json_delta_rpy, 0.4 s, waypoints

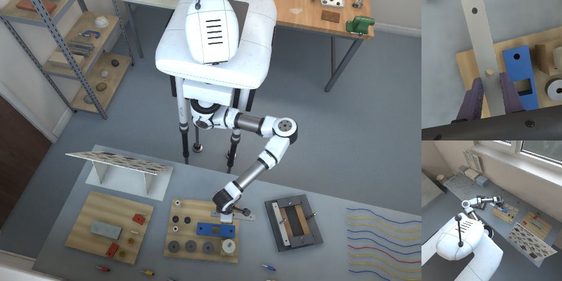R 604 199 129, -3 20 -98, 99 12 0, 26. Base. Camera 888 141 1284, -48 -8 -87, -22 98 3

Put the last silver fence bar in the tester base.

{"arm": {"position": {"x": -22.5, "y": 80.4, "z": 64.7}, "rotation": {"roll": -1.7, "pitch": 0.1, "yaw": -15.4}, "grip": 0.00}}
